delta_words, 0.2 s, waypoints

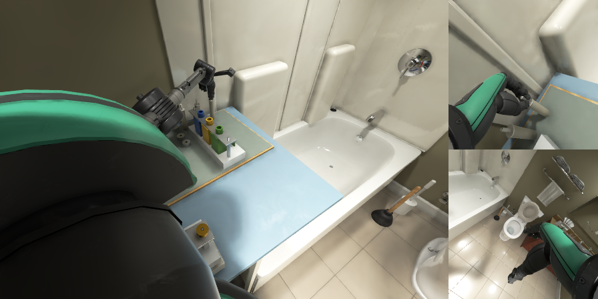R 584 46 -138, 0 100 0, 76 0 65, 96, tips 15 -12 123, 21 106 124, 4 106 125, -13 107 122, -28 104 102. L -75 415 822, -2 99 17, 8 17 -98, 0, tips 15 -40 124, 24 -53 125, 6 -55 125, -10 -40 63, -21 -39 57. Base. Head 50 42. Camera 557, -2 69 73, 100 2 0

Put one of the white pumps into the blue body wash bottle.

R right 0 L up 11t500494498i499503499m500502499r500500498l500500499 B500500500 E499499
